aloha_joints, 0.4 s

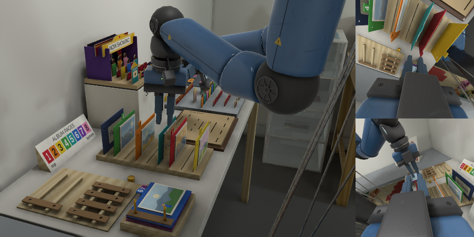R joints 2 16 59 81 -103 -97, 466 -18 217, -22 97 -10, 96 20 -17, 18. L joints -18 -1 106 -2 -104 -43, 420 112 156, 4 2 -100, -87 -49 -4, 16. Torso joints 830. Base. Camera -43 731 509, 51 -75 -42, -82 -57 0
[-0.318, -0.011, 1.848, -0.034, -1.809, -0.746, 0.17, 0.043, 0.286, 1.026, 1.405, -1.801, -1.690, 0.19, 0.830, 0.000, 0.000, 0.000]

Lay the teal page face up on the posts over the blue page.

[-0.400, 0.078, 1.691, -0.031, -1.726, -0.900, 0.17, 0.085, 0.453, 0.824, 1.312, -1.871, -1.945, 0.19, 0.830, 0.000, 0.000, 0.000]
